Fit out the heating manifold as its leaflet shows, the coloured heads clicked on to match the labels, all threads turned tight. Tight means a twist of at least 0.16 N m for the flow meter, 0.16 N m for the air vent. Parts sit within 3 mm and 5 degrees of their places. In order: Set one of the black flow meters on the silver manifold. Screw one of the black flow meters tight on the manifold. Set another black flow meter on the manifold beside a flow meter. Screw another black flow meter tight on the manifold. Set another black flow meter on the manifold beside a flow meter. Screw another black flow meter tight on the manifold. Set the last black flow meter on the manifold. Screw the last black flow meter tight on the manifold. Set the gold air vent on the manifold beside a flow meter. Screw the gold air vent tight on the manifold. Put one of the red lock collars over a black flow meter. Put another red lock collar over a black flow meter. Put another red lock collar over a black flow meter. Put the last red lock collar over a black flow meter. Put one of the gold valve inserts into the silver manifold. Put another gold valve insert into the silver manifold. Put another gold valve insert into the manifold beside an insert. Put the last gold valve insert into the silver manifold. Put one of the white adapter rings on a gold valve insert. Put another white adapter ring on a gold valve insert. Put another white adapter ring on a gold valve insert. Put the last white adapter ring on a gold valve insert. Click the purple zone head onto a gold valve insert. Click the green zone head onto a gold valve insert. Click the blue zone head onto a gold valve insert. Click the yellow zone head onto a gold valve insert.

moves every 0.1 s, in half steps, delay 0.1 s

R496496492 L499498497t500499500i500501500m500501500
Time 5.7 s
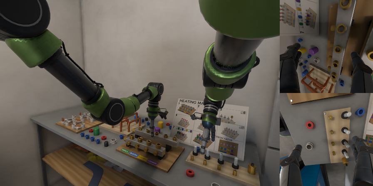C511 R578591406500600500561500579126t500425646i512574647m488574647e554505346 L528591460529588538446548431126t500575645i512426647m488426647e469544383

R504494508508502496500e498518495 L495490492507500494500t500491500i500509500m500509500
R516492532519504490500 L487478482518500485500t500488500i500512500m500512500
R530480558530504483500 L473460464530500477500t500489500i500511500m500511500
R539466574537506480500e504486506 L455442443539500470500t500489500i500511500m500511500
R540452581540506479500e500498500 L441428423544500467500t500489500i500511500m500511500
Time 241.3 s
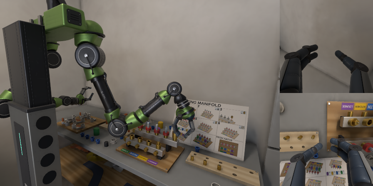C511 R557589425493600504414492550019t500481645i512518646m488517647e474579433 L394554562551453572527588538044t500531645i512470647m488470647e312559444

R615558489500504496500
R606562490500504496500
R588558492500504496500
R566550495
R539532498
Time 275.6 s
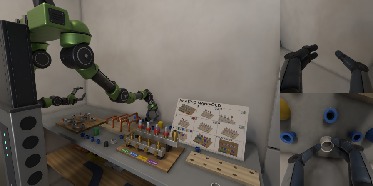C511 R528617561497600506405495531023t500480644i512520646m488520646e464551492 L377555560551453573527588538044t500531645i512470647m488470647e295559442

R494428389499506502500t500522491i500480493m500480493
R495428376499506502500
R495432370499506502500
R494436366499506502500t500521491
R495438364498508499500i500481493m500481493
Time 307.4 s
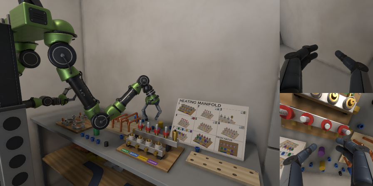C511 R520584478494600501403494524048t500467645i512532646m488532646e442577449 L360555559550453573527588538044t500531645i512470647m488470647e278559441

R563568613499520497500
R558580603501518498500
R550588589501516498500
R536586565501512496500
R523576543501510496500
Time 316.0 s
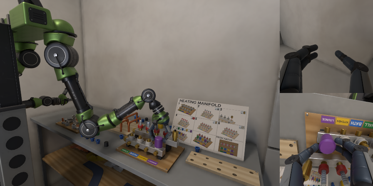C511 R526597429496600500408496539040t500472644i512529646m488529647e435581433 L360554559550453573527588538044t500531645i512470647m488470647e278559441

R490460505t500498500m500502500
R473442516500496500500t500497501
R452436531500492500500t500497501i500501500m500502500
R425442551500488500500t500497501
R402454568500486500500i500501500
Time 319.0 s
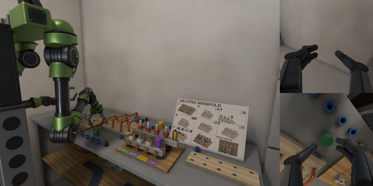C511 R422606501495600499402495480048t500467645i512532646m488532647e406585420 L360555559550453573527588538044t500531645i512470647m488470647e278559441

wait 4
R503502499
hold
hold
R500500500
hold
hold
R498520499
R496540499t500504500i500496500m500496500
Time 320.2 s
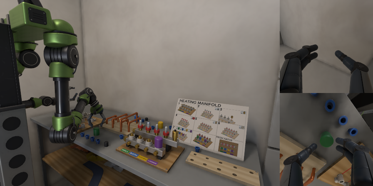C511 R422607502495600499402495480048t500467645i512532646m488532647e406585420 L360555559550453573527588538044t500531645i512470647m488470647e278559441

R497550497501498498500t500505500m500490500
R497546497t500505500i500496500m500495500
R499530497t500505500i500495500m500495500
R498518499502500501500t500501500m500501500
Rt500499500i500496500m500500499
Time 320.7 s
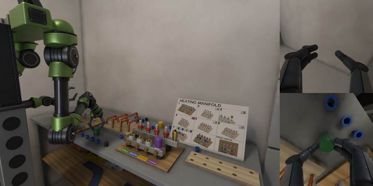C511 R422614501496600499402495479038t500472645i512528646m488526647e406584416 L360554559550453573527588538044t500531645i512470647m488470647e278559441

R500504500t500507498i500496499m500495499
Rt500521493i500487496m500485496
Rt500526490i500483494m500481494
R501498498i500482494m500481494
R503488497t500523491i500481494m500480494
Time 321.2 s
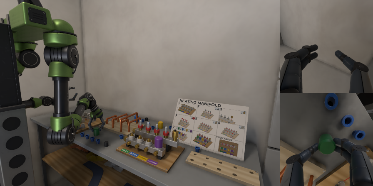C511 R421615501495600499402495479034t500474644i512526646m488525646e406584416 L360555559550453573527588538044t500531645i512470647m488470647e278559441

R511476493t500523491i500480493m500479493
R531462480500502500500t500524491
R554452465500504500500i500479493m500478493
R575446447500508500500t500525490
R592442436498510499500t500526490i500478493m500477492
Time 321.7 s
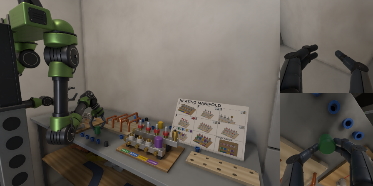C511 R424611500495600500402495479033t500475644i512526646m488525646e405584415 L360555559550453573527588538044t500531645i512470647m488470647e278559441

R601442429499510497500t500529488i500476491m500475491
R606444426499512497500t500530487i500474491m500473490
R607448425499512497500
R610450423499514497500
R610452423499514497500
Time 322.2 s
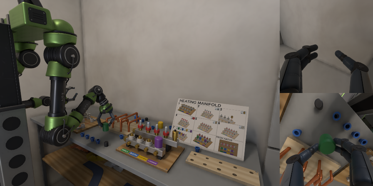C511 R444600486495600500401495487033t500475644i512526646m488525646e398584415 L360554559550453573527588538044t500531645i512470647m488470647e278559441

R612454422499516497500
R612456422498516499500
R614458423498514499500
R615462421498514499500
R613466420499512497500
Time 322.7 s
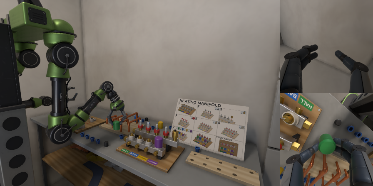C511 R463592473494600500400494496033t500475644i512525646m488525646e398585425 L360554559550453573527588538044t500531645i512470647m488470647e278559441

R607474425499512497500
R598484432499510497500
R575496447
R552508464
R527510478500502500500
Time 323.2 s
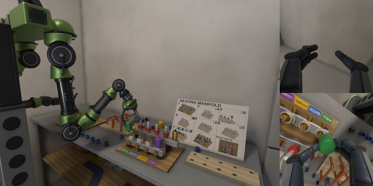C511 R484587459495600501400495503033t500475644i512525646m488525646e410585433 L360555559551453573527588538044t500531645i512470647m488470647e278559441

hold
R504502495
hold
hold
hold
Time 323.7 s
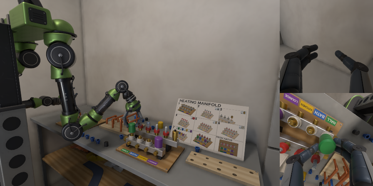C511 R489588455495600501400495505033t500475644i512525646m488525646e411585433 L360555559550453573527588538044t500531645i512470647m488470647e278559441

R499508502499502502500
R501520503500502506500
R501534503
R499544502
R497546501501500503500
R497542501
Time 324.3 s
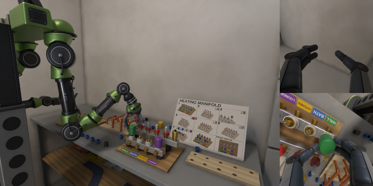C511 R489592456492600500400492505033t500475644i512525646m488525646e410585433 L360555559550453573527588538044t500531645i512470647m488470647e278559441

R498534499
R500526500
R500522500
R500526500
R500526500
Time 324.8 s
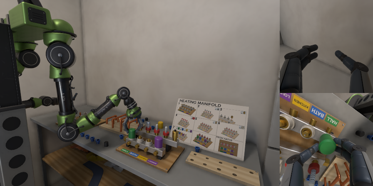C511 R489598456492600501400492505033t500476644i512526646m488525646e407585432 L360554559550453573527588538044t500531645i512470647m488470647e278559441

R500522500
R500514500
R498504499
R498494499
R498486499499500502500
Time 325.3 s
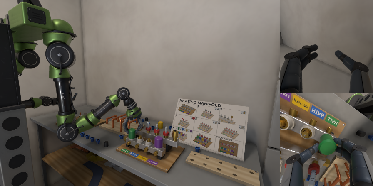C511 R489598456492600501400492505032t500476643i512526646m488525646e407585432 L360555559550453573527588538044t500531645i512470647m488470647e278559441

R498486499
hold
Rt500530486m500474490
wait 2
R498494499t500516494i500487496m500486496
R498498499t500499500i500499500m500499500
R498500499t500498500i500501500m500501500
